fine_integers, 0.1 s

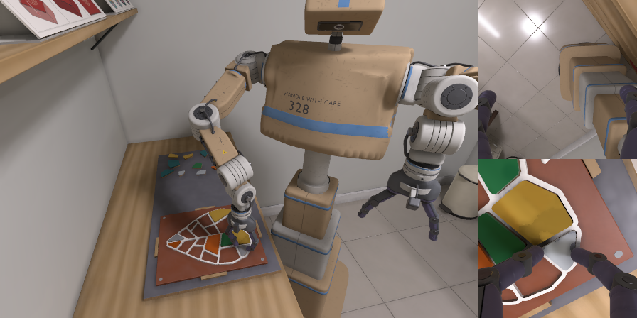R 386 -123 47, 0 0 -100, -5 100 0, 28, tips 0 -22 146, 0 22 146. L 324 262 284, 0 0 -100, 0 -100 0, 126, tips 0 75 146, 0 -74 147. Base. Camera 868 157 753, -72 -42 -55, -49 87 -3
38626,-12280,4738,843,-31402,33,2780,0,-2246,14587,0,2194,14649,32425,26214,28411,31399,29,-38,12610,0,7455,14602,0,-7402,14656,0,0,0

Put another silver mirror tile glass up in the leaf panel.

38660,-12208,5090,845,-31406,28,2790,0,-2204,14580,0,2243,14644,32415,26216,28409,31406,29,-23,12610,0,7455,14602,0,-7402,14656,2,0,0
